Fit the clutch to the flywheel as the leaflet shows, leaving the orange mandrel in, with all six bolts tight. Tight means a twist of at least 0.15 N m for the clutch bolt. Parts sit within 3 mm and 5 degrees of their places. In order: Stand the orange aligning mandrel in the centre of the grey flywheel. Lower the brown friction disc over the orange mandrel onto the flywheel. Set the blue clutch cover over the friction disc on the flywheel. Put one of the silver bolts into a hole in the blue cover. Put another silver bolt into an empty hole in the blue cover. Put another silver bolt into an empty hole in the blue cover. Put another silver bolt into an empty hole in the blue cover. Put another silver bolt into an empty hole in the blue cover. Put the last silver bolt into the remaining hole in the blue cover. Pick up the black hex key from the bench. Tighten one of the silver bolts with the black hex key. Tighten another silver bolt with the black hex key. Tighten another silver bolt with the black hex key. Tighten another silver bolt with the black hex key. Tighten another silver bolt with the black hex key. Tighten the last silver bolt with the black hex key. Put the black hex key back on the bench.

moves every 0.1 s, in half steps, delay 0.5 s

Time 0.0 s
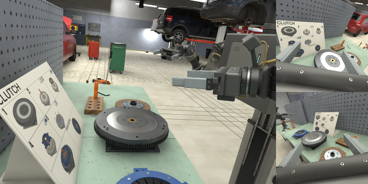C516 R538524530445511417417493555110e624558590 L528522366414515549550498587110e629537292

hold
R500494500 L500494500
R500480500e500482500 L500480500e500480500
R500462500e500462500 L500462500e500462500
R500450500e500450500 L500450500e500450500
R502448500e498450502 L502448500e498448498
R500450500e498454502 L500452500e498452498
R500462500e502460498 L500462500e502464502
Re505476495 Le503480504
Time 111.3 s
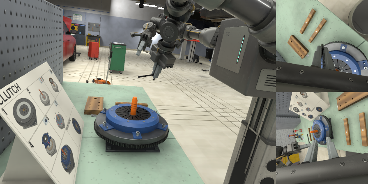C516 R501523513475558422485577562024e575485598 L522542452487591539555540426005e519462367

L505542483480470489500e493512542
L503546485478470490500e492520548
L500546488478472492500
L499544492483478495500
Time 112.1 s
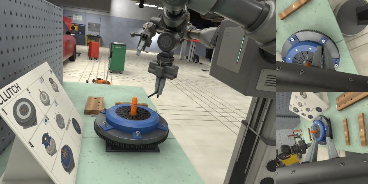C516 R501523513475558423485576563024e575485598 L526558440497600509586507450005e517465379

hold
L502500500
hold
hold
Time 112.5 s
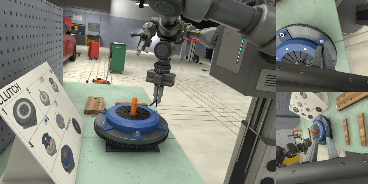C516 R501523513475558423485576563024e575485598 L526567439500600500592500460005e516471385

L500506502
L501514504500498500500
L501516504
L500512502
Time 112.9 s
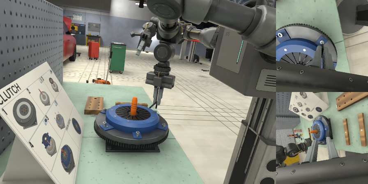C516 R501523513475558423485576563024e575485598 L526568439500600500592501460005e516472385

L500508500
L500508498
L500508498
L500508500
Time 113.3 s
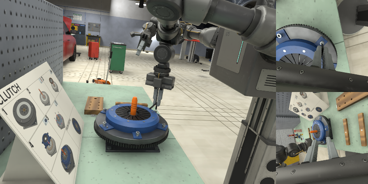C516 R501523513475558423485576563024e575485598 L526570440500600500592501461005e516473386

L502506500
hold
hold
L500502500500500498510
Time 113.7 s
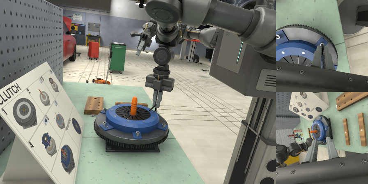C516 R501523513475558423485576563024e575485598 L526572440500600500592501461005e515475386

L500500500500500498507
hold
hold
L505500507
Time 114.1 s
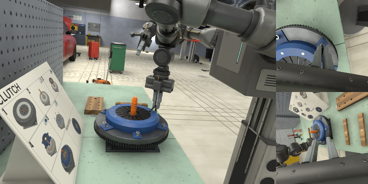C516 R501523513475558423485576563024e575485598 L526572440499600500592501461005e515476387

L510498521
L517494536
L518492544
L517494536
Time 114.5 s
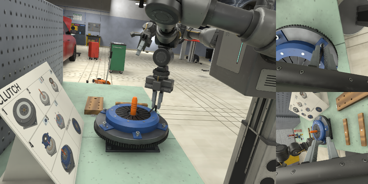C516 R501523513475558423485576563024e575485598 L526573440500600500592500461012e515476386

L507496519
hold
L500500498
hold
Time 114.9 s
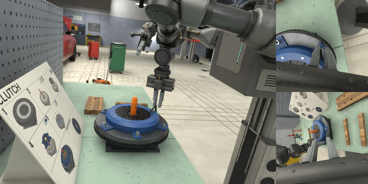C516 R501523513475558423485576563024e575485598 L528572445500600500592500461012e515476390

L506500497502500500488
L523500484511500492500
L540502464518500485500
L530502440507500481500
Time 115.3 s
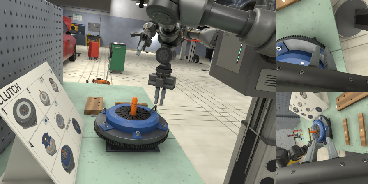C516 R501523513475558423485576563024e575485598 L530571448500600500592500461012e516475395

L505502428489500484500
L480500443478502492500e503480493
L467500461478506500500
L464498480483506505500
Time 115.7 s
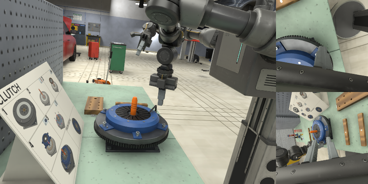C516 R501523514475558423485577562024e575485598 L533571447503600504592499461000e516476392

L465500488487506508500
L460500495490506514500
L458500503493506518500
L455500522498506521500
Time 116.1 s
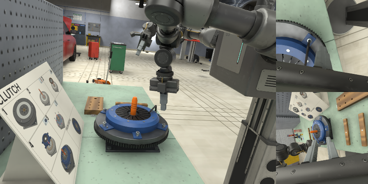C516 R501523513475559423485576563024e575485598 L533572434512599498591488461000e515477381

L460500540502506522500
L473500552509506519500
L490498557517506515500
L510500553522506508500
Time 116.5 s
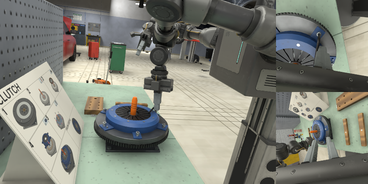C516 R501523513475558423485576563024e575485598 L525572432505599489590491458000e515474386

L529500548523506502500
L545502535521506494500
L551502523519506491500
L534502510513504492500
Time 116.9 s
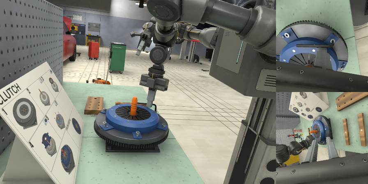C516 R501523514475558423485577563024e575485598 L518572440491599492589504454000e516473393

L515500503505502495500
hold
hold
hold
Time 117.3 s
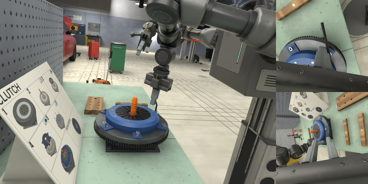C516 R501523513475558423485576563024e575485598 L524572449491599507587512452000e516475393

L519500493501502494500
L535500482501504486500
L543500466498506480500
L538500449492506477500e498500464
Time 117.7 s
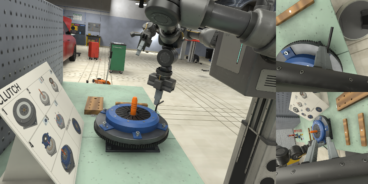C516 R501523513475558423485576563024e575485598 L527572450494599511586511451000e515477390

L514500428480506481500e501484473
L483498418472506491500
L444498437470508505500
L415498470475508519500
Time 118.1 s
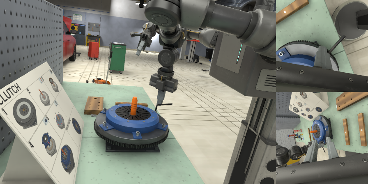C516 R501523513475558423485577563024e575485598 L532572448500599512586506450000e515477388

L412500522487506529500
L432498561504506532500
L475500588521506525500
L522500590528506511500
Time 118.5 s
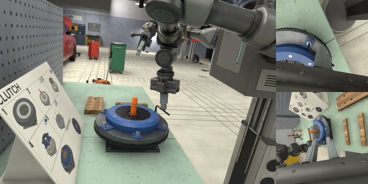C516 R501523513475558423485576563024e575485598 L533572434510599498584490446000e515475382

L566502561530506495500
L590500527525506481500
L587502474511506472500
L563500434494506468500e493506440
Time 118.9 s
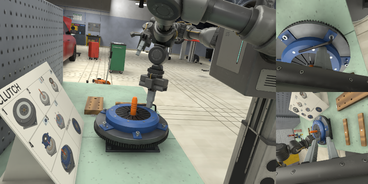C516 R501523513475558423485576563024e575485598 L517572439492599493582502443000e516472391

L521500411479506475500e497486452
L476498411472506489500
L432498439471506507500
L411498479475506521500
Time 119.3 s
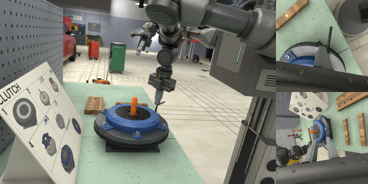C516 R501523513475558423485576563024e575485598 L530572449497599511580509441000e516476391

R500500502 L416498531491506530500
L439498570506508532500
L486500590522508522500
L530502588530506509500
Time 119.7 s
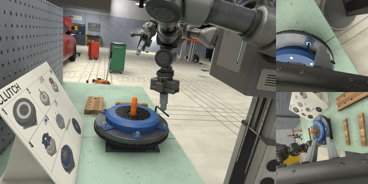C516 R501523513475558423485576563024e575484598 L532572433510599497578490438000e515475382

L571502554531506490500
L590500512522506478500
L583500463507506470500e492512445
L558500429491506471500e497498448
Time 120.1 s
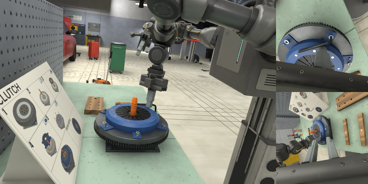C516 R501523513475558423485576563024e575485598 L517572440491599493575502434000e516471392

L510498411478506480500
L466498415470506493500
L426498448471506509500
L411500490478506522500
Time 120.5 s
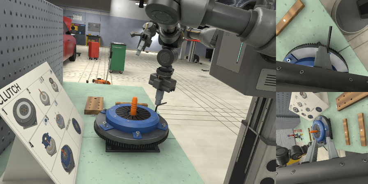C516 R501523513475558423485577563024e575485598 L531572449499599511573508433000e515476390

L413500536493506532500
L444500575510506531500
L492500591524506520500
L539500584532506507500
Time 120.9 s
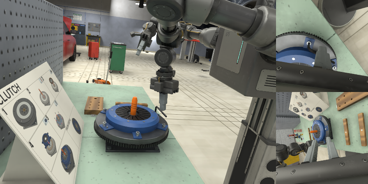C516 R501523513475558423485576563024e575485598 L531572433509599496571490430000e515474383

L577502547528506489500
L592502506520506476500e491516459
L577500456505506469500
L551498422488508470500
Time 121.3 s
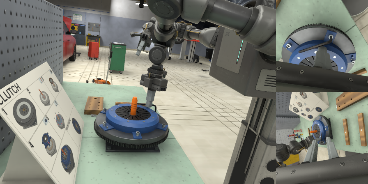C516 R501523513475558423485576563024e575485598 L517572441491599494569502427000e517471393

L502498408476508482500
L461498418471506497500
L443498451486502511500
L445500487504500520500
